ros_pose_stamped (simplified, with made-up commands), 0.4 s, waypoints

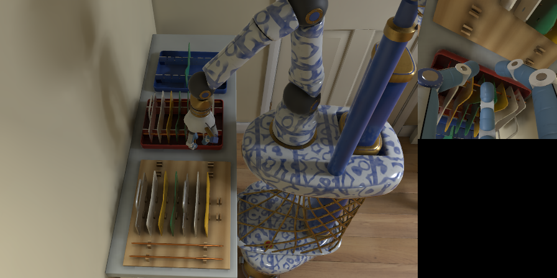R 376 89 162, 8 -1 -100, 100 0 8, 23, tips 0 -20 147, 17 9 147, -17 10 146. Base. Camera 295 820 1143, 4 -60 -80, -100 -4 -2
pose: {position: {x: 0.3756, y: 0.0892, z: 0.1616}, orientation: {x: 0.705, y: 0.708, z: 0.024, w: 0.033}}
gripper: {position: 0.0228}
thumb: {thumb_x: 0.0000, thumb_y: -0.0197, thumb_z: 0.1467}
index: {index_x: 0.0166, index_y: 0.0095, index_z: 0.1466}
middle: {middle_x: -0.0168, middle_y: 0.0096, middle_z: 0.1464}
base: {forward: 0.0000, left: 0.0000, turn_left: 0.000}

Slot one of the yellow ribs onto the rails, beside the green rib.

pose: {position: {x: 0.3504, y: 0.2299, z: 0.1464}, orientation: {x: 0.702, y: 0.711, z: 0.033, w: 0.036}}
thumb: {thumb_x: 0.0000, thumb_y: -0.0199, thumb_z: 0.1471}
index: {index_x: 0.0169, index_y: 0.0097, index_z: 0.1468}
middle: {middle_x: -0.0170, middle_y: 0.0096, middle_z: 0.1465}
base: {forward: -0.0002, left: 0.0002, turn_left: 0.000}
